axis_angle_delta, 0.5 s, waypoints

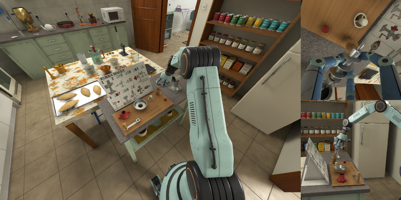R 610 -241 158, 34 7 -94, 90 27 35, 30, tips 0 -23 146, 26 15 146, -16 7 146. Base. Camera 42 173 731, 59 -31 -75, -47 -88 0

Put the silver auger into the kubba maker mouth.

position: 1.2 -6.3 0.1; rotation: -0.76 -0.59 0.28 0.7; gripper: 1.6; thumb: 0.0 2.1 -1.0; index: -2.8 -1.6 -1.4; middle: 2.7 -1.3 -1.8
